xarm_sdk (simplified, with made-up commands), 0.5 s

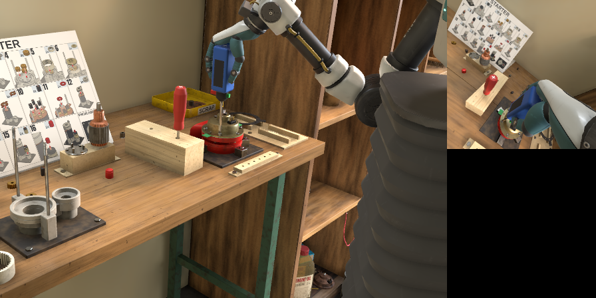R 469 -292 209, 5 6 -100, 90 -45 1, 36, tips 17 24 124, 21 74 125, 3 75 125, -13 72 121, -28 72 109. Base. Camera 335 988 557, 9 -92 -38, -99 -12 7
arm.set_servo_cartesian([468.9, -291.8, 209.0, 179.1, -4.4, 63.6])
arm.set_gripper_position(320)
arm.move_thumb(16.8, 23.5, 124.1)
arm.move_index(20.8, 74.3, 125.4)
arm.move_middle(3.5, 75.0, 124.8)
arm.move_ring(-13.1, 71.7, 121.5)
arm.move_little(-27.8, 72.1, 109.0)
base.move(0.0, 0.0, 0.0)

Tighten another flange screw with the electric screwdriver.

arm.set_servo_cartesian([467.6, -291.5, 199.9, 180.1, -4.4, 63.6])
arm.set_gripper_position(187)
arm.move_thumb(18.6, 57.5, 112.1)
arm.move_index(20.4, 57.1, 122.1)
arm.move_middle(3.7, 65.1, 122.7)
arm.move_ring(-12.2, 66.5, 120.6)
arm.move_little(-27.8, 72.0, 109.0)
base.move(0.1, 0.0, 0.0)
